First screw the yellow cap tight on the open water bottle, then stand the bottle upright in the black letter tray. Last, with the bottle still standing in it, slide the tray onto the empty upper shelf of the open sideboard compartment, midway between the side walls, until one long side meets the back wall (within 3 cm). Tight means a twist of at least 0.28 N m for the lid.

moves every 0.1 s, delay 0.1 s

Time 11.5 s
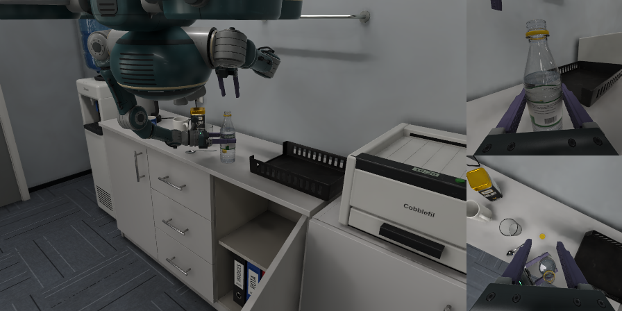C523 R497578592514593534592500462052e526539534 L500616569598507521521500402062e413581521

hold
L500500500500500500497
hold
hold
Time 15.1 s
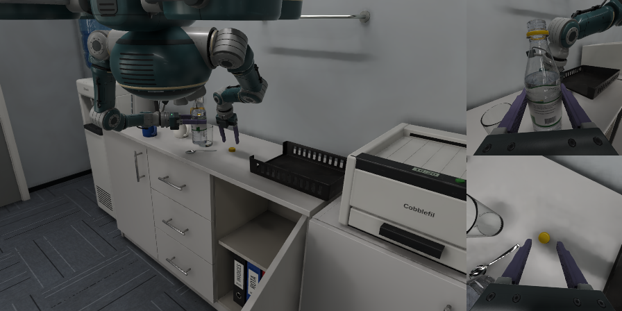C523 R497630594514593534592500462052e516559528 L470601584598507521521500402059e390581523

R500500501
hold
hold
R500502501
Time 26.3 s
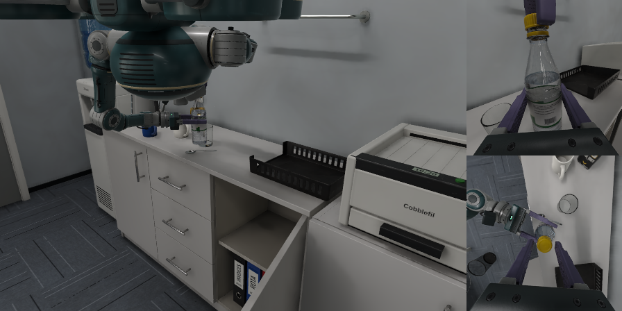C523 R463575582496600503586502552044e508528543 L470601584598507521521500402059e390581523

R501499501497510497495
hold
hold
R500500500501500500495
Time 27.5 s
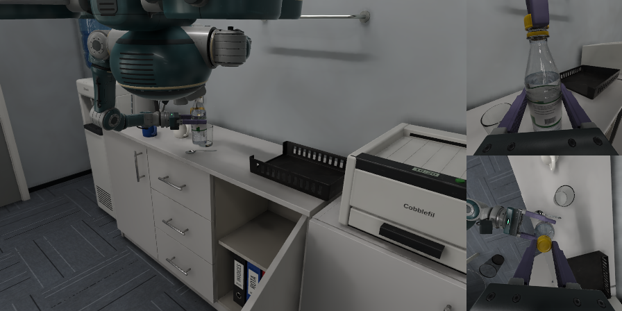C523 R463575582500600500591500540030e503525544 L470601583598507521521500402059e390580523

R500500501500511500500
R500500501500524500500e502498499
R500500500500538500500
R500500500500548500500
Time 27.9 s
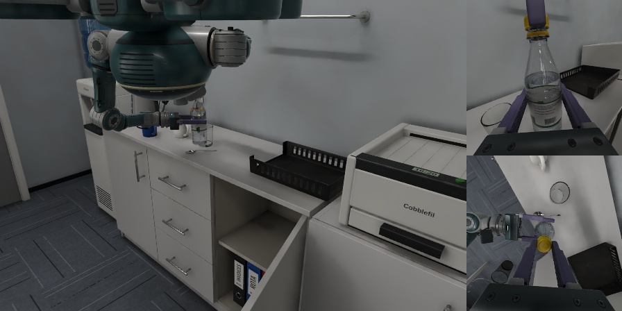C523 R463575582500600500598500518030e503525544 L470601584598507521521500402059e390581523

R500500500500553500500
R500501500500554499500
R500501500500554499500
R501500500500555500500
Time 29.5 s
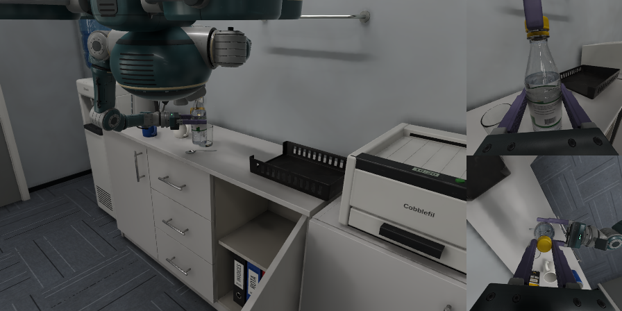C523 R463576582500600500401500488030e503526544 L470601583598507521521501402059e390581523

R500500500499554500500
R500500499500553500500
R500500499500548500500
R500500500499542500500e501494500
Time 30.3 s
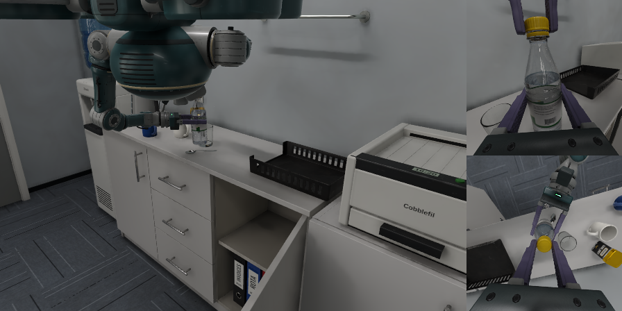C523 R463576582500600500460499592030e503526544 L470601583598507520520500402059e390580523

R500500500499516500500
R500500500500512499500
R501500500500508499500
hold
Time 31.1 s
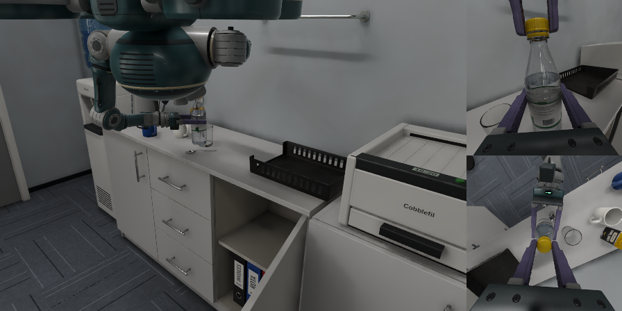C523 R463576582500600500481500598031e503527544 L470601583598506519520500402060e390580523

R500500500500515500500
R500500500500514500500
R500499500500509500500
R500499500
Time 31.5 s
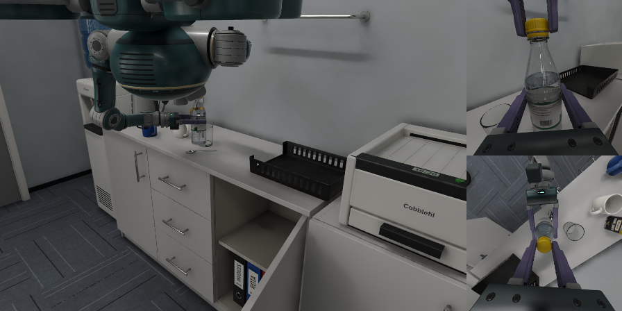C523 R463576582500600500498500600031e503527544 L470601583598506519519500402060e390580523

hold
hold
hold
hold
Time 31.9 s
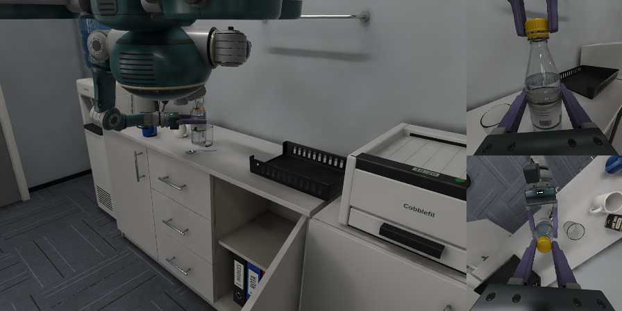C523 R463576582500600500500500600031e503527544 L470601583598506520520501402060e390580523

hold
hold
R500499500500507500500
R500499500500512500500
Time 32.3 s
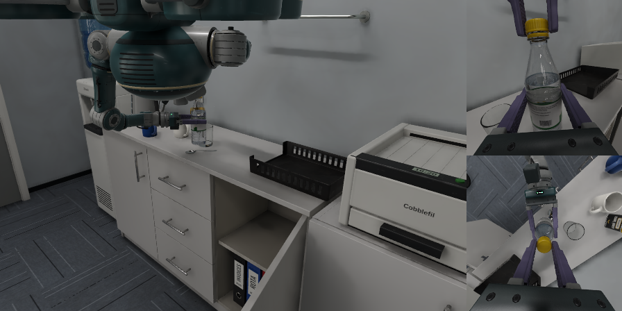C523 R463576582500600500501500600031e503527544 L470601583598506520520501402060e390580523

R500499500500514500500
R500499500500513500500
R500499500500508500500 L500500501
R499499500500504500500
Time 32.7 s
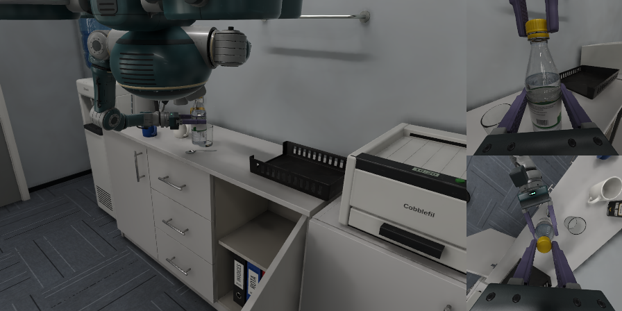C523 R464576582500600500519500598031e503528544 L470601583598506520520501402059e390580523

hold
hold
R499499500500500500504 L501500501499499501508
hold
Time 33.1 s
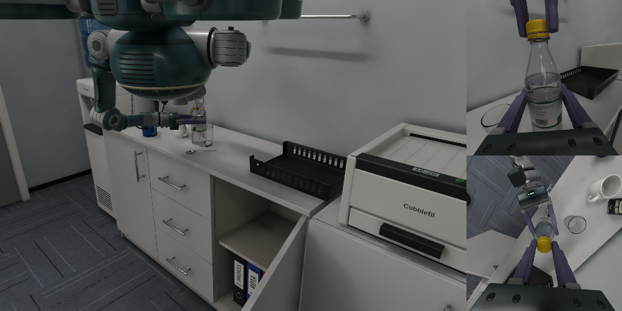C523 R463576582500600500520500598031e503528544 L470601583598505520520500402061e390580523

hold
hold
hold
L501500501500500500508
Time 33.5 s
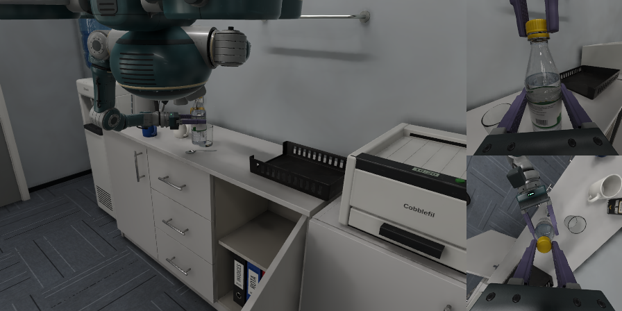C523 R463576582500600500520500598031e502528544 L470601583598506521521500402060e390580523

hold
R500499500
Re502497500
hold
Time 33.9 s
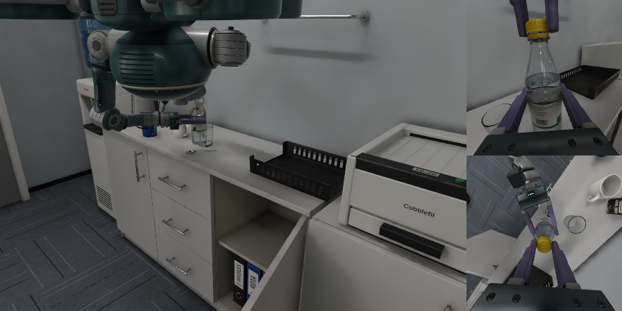C523 R463576582501600500520500598031e502528544 L470601584598506521521501402060e390580523

hold
R499499500500506501500 L500500500499500500508
R499499500500511501500
R500499500499514500500 L500501500499500500508
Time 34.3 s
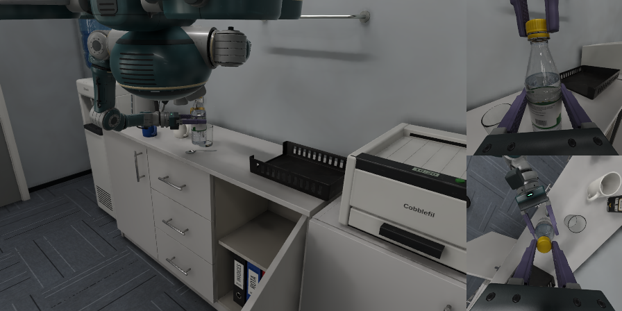C523 R463576582500600500526500597031e503527544 L470601583598506520521500402059e390581523

R500499501500513500500 L500500501
R500499501500509500500
R501499500
hold
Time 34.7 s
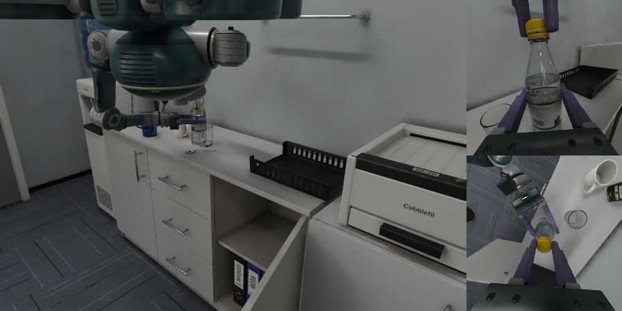C523 R463576582500600499538501592031e502528544 L470601583598506519519500402060e390580523

hold
L500501501499499501520
hold
hold
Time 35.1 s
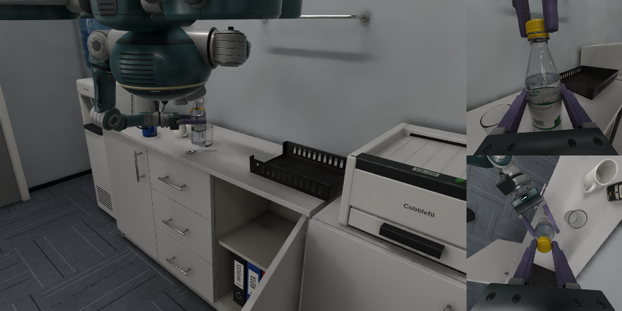C523 R463576582499600499539501592031e502528544 L470601583598506520520500402060e390581523

hold
hold
hold
hold
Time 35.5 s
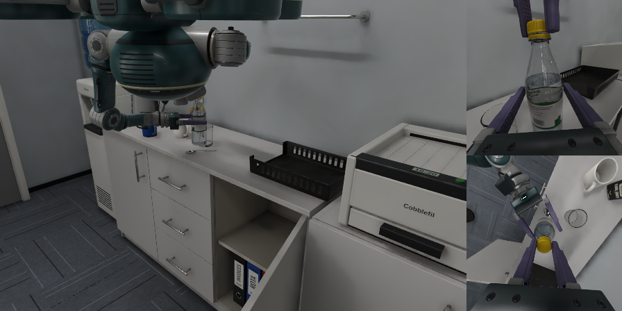C523 R463576582500600499539501592031e502528544 L470601583598507520520500402080e390580523

L495499499
L488498498
L478498496
L472497495
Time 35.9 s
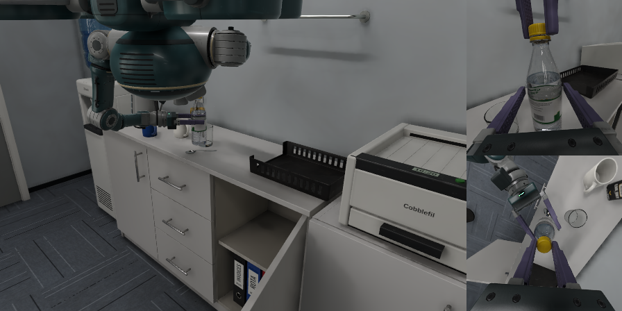C523 R463576582500600499539501592031e502528544 L466600583598507521521500402080e388580522

L470497496
R502499500 L474498498
R508499498500499500500 L484499500
R515500496500498500500 L492501502
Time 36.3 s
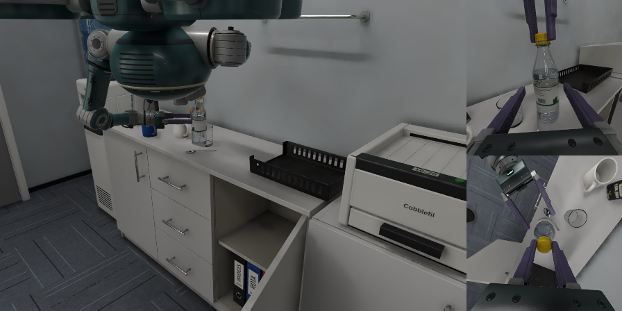C523 R464576582500600500539500592031e503528544 L454600581598507520521500402080e381578519

R525500493500496500500
R534501491500495500500
R539502489500494500500e539497489
R542501488500494499500e541493485
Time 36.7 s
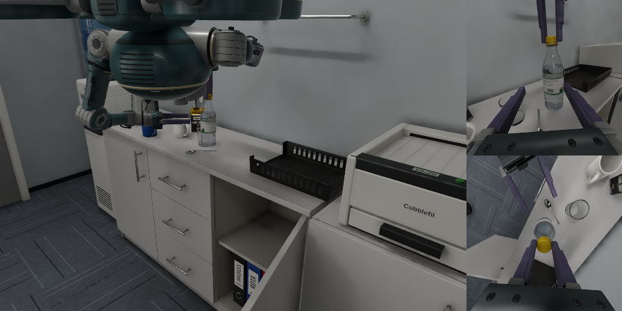C523 R476577578499600500533500594031e513530542 L453600582598507520520500402080e380578519

R544501487500493499500e539496482
R543502485499493500500 L500500500
R542502484499493500500
R542502483499494500500
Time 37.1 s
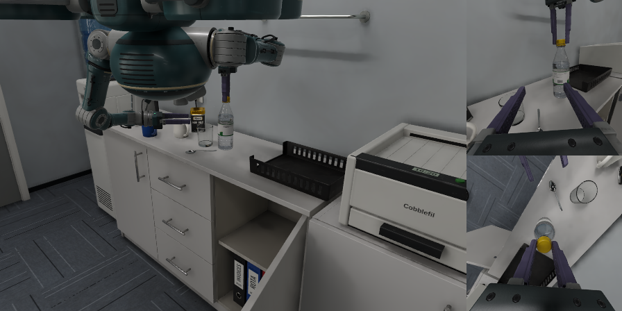C523 R494579572500600500524500597031e530529534 L453600582598507520520500402080e380578519

R542502483499494500500
R542501482500493499500
R541501482500493499500
R540502481499494500500
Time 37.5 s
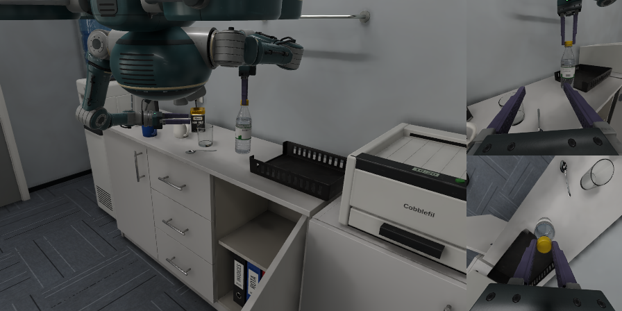C523 R512580565500600501513499599031e543530522 L453600582598507520520500402080e380578519

R540502480499494500500
R540502478500493500500
R538501478500493499500
R539502477500494499500
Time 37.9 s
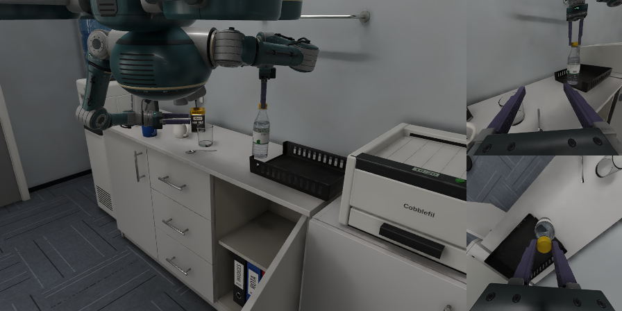C523 R529581555499600500504500600031e552530508 L453600582598507520520500402080e380578519

R538502477500494500500
R538502475499493500500
R538501475500493500500
R537501474500494499500
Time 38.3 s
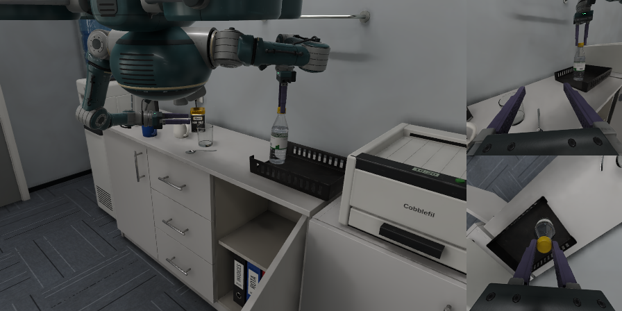C523 R546582545500600500494500600031e556528492 L453600582598507520520500402080e380578519

R534503475500494499500
R531506477499494500500
R525509482499496500500
R518511488500497499500
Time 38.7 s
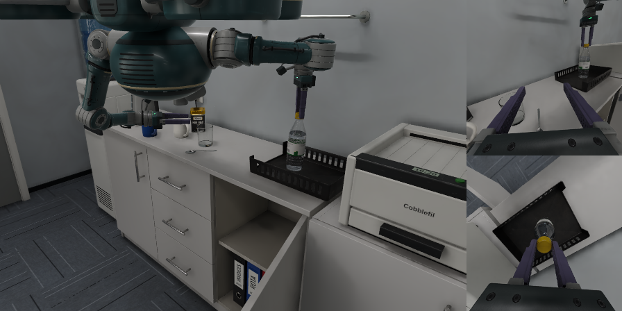C523 R560585534499600500485500599031e557525480 L453600582598507520520500402080e380578519

R510511493
R504509497
R501506499
R500503501
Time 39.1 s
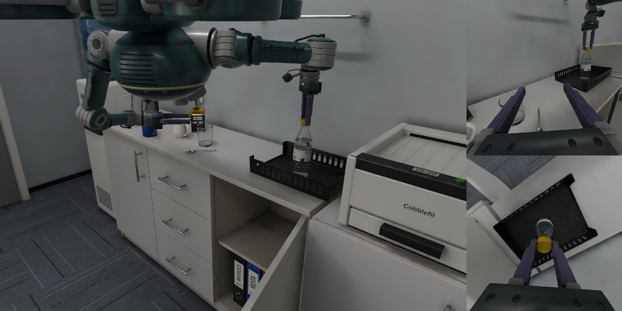C523 R563590532500600500483500599031e556525477 L453600582598507520520500402080e380578519

hold
hold
R500501500500500500521
hold
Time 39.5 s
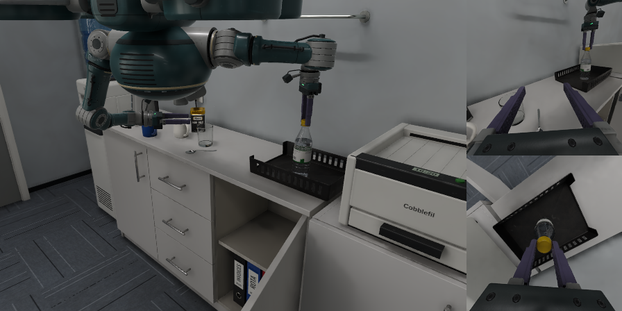C523 R563590532500600500483500599031e556525477 L453600582598507520521500402080e380578519

hold
hold
hold
hold
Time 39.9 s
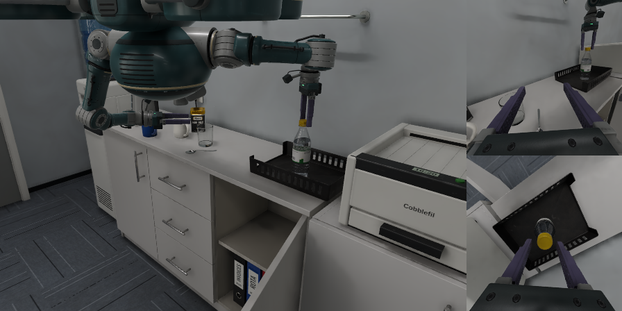C523 R563590532500600500483500599052e556525477 L453600582598507520521500402080e380578519

R500499500 L499500500
R499495500 L496498499
R498491500500500500493 L491495497
R493490500499503499500 L482491493500500501500
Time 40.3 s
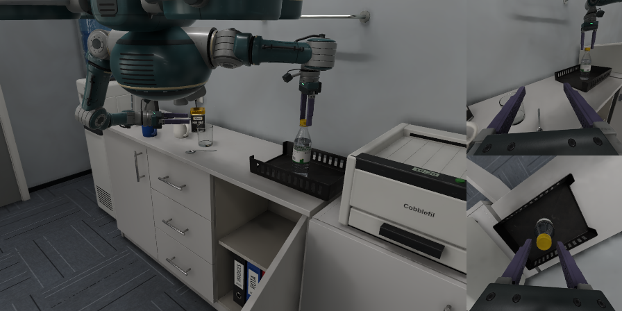C523 R563589532500600500483500599052e556525477 L452599582598507520521500402080e380578519

R485492500499506498500 L473488489
R474499499498510497500 L465486482499499501500
R465506498497514496500 L461486476
R460517496496519494493 L460488471499500501500
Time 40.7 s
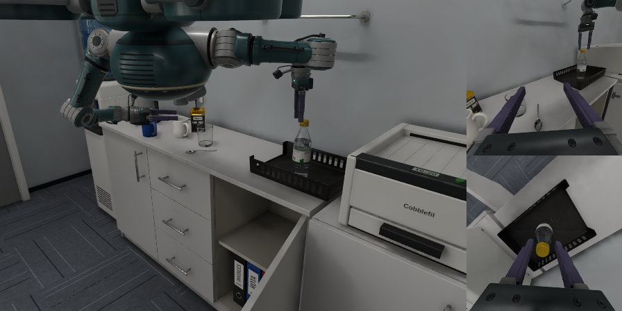C523 R555587532504600497495503600045e557525478 L440594576597509522522499402080e371574512

R459527493496523493500 L462490468
R466535488497526491500 L467493468499500500500
R476539483498527490497 L473495472
R489542478498527489500 L480497479
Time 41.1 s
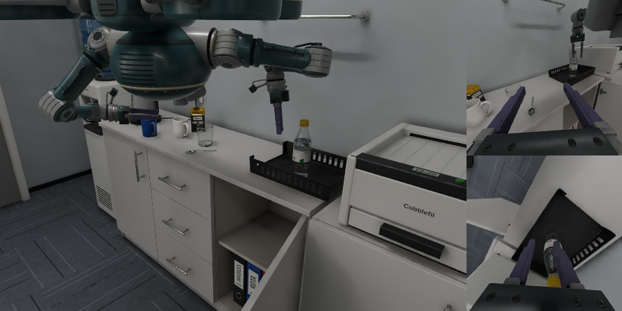C523 R540599528514598489529506595035e556531485 L424590563597511522522498402080e363566499

R500542475499526489500e497514503 L487498487500500500500
R509538476500523490500 L494499494
R513532480500518491500
R512523485500512494500e497511493
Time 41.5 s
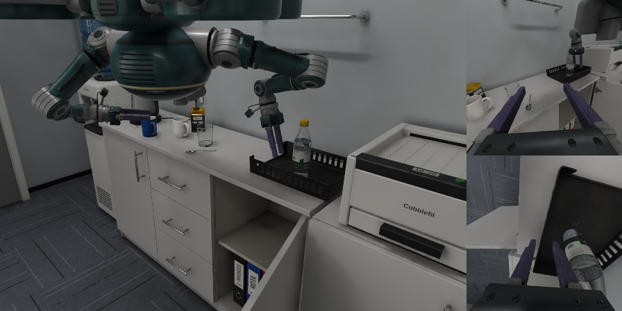C523 R540617518524595481561501579035e555538487 L419589558597511522522498403080e362562493

R508514490501507496500e497511489
R504507494501504498500e498507492
Re499503498
L500500500
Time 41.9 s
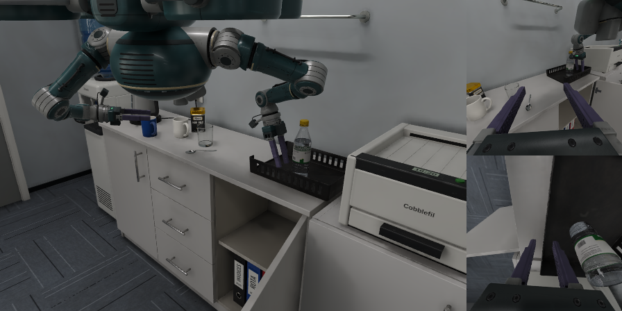C523 R543622514527594479569497572035e554542484 L419590558597511522522498403080e362562493

hold
R500500500
R502504500
R503509498
R504515496
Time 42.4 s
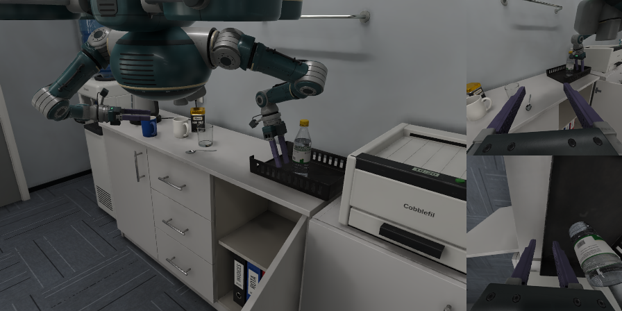C523 R543623514527594479569497573035e554542484 L419590558597511522522498403080e362562493

R506521495
R507525494
R507526494
R506522495500500500500
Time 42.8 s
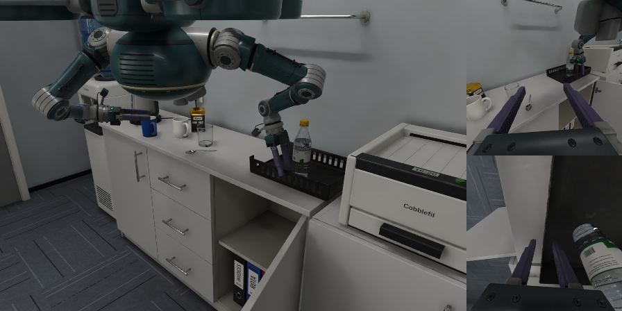C523 R546633512527594478569497573035e552546484 L419590558597511522522498403080e362562493

R505516497
R503511498
R501506499
hold
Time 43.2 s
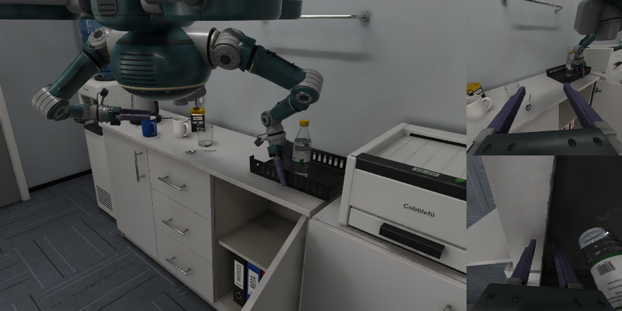C523 R548639510527594478569497572035e551548484 L419590558597511522522498403080e362562493

hold
R501500500500500500465
hold
hold
hold
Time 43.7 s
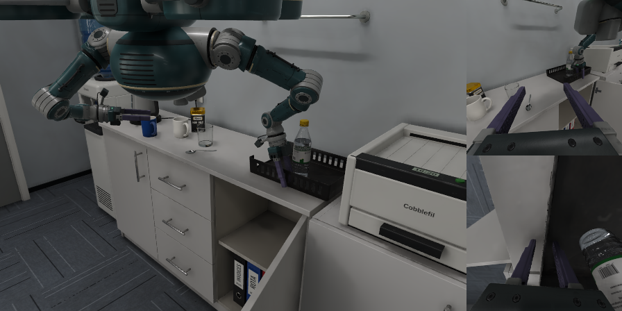C523 R548640510527594479569497573031e551548484 L419590558597511522522498403080e362562493

hold
hold
hold
R500500500
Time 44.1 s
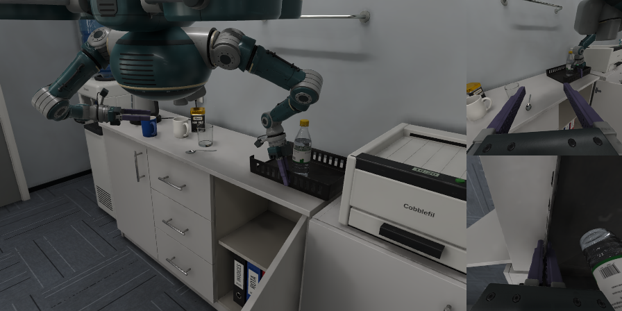C523 R548639511527594479569496573003e551548484 L419590558597511522522498403080e362562493

hold
hold
hold
hold
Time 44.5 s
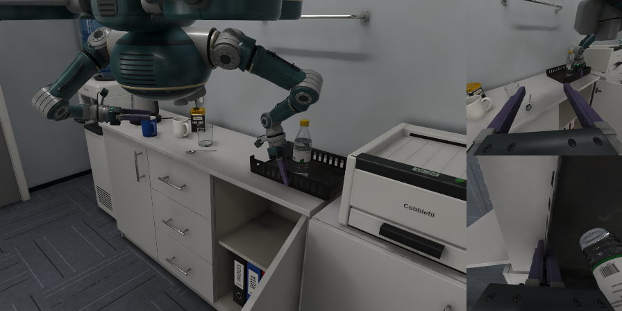C523 R548640511528594480569495573003e551548484 L419590558597511522522498403080e362562493

R499500497
hold
hold
hold
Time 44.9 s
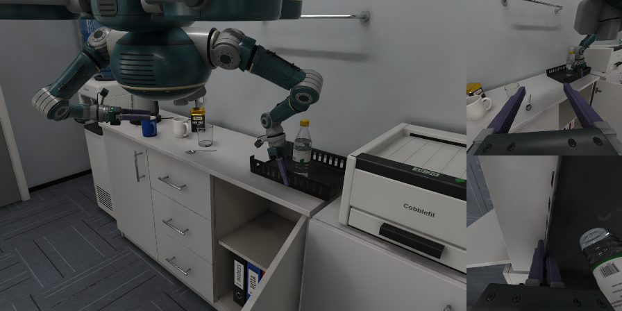C523 R548640510528594480569495573003e551548484 L419590558597511522522498403080e362562493

R499498499
R499496499499500501500
R499493499
R500491500501500499500
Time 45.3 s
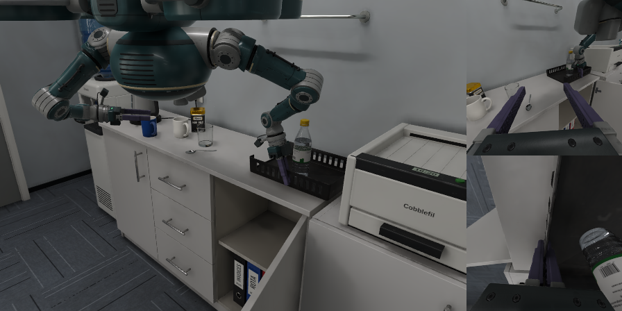C523 R548639510527594479569497573003e551548484 L419590558597511522522498403080e362562493

R501491501
R502492503
R503495503
R502495502503500497500
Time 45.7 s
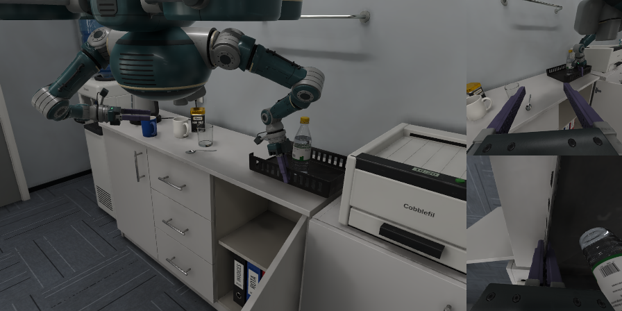C523 R547636510526594478569498573003e552546483 L419590558597511522522498403080e362562493

hold
R502497502503500497500
hold
hold
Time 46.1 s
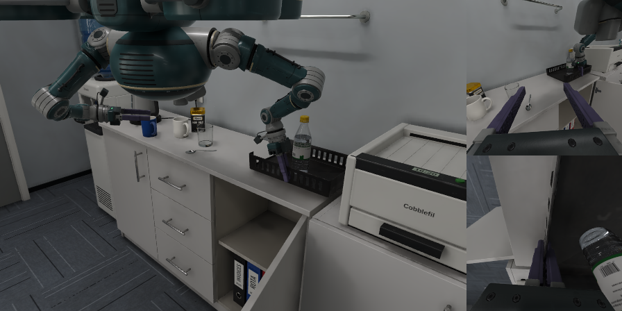C523 R548636510528594479569496573003e552546483 L419590558597511522522498403080e362562493

R501498501503500498500
hold
R499498500
R495498499
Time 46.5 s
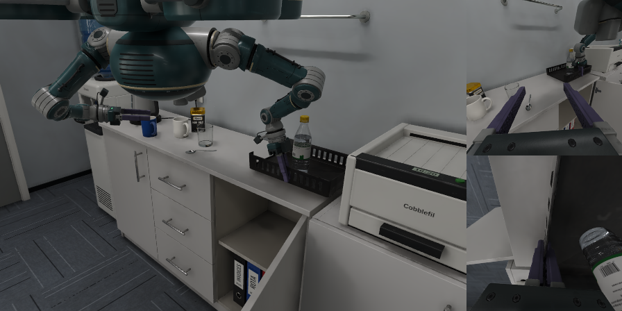C523 R547636510528594480569495573003e552546482 L419590558597511522522498403080e362562493

R488498497e495510494
R482497495e491516489
R475497492e487522484
R468497489e481527480
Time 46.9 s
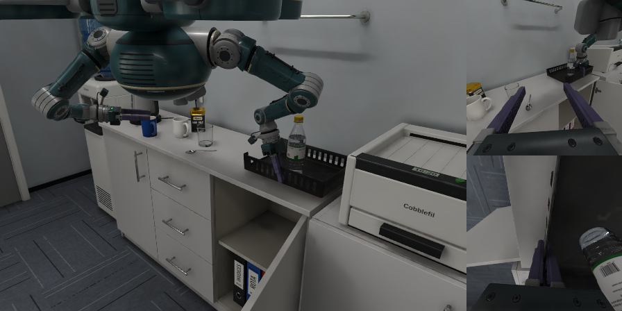C523 R541635508528594480568495573003e550550480 L419590558597511522522498403080e362562493

R464497487e476528480
R462497487e473527481
R460497486e470527483
R460497486e468524484
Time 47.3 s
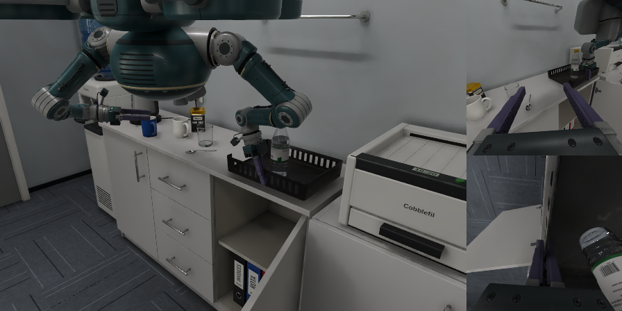C523 R525635502528594480569494573003e541561471 L419590558597511522522498403080e362562493

R461497485e468520484
R462498483e468515483
R464498479e468511481
R466498476e469506478
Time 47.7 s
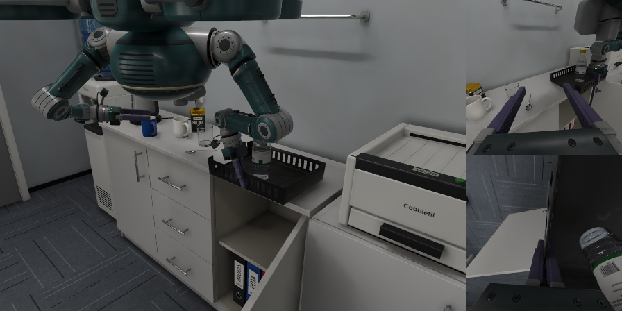C523 R508634494528594480569494573003e527570464 L419590558597511522522498403080e362562493

R468498474e471501476
R469498471e471496474
R470498469501500499500e471491472
R471498469e471487472
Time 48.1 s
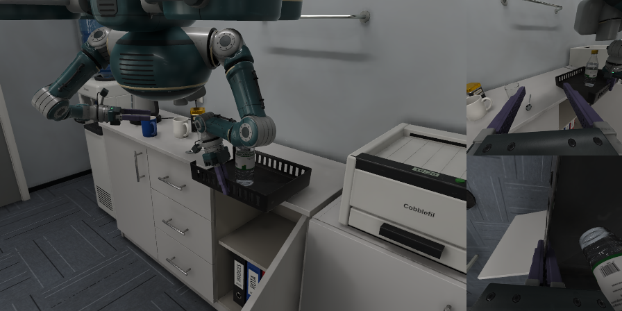C523 R493634482528594480568495573003e514571454 L419590558597511522522498403080e362562493

R471499470e470484472
R472499470e469481472
R473500471e469478475
R477504475e470478480
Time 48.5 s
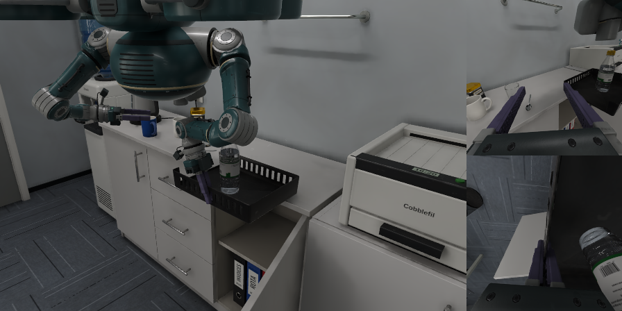C523 R481634468528594480568495573003e502565442 L419590558597511522522498403080e362562493

R481510480e472481486
R486514486e476487493
R491516491e481493498
R497517496e487498501
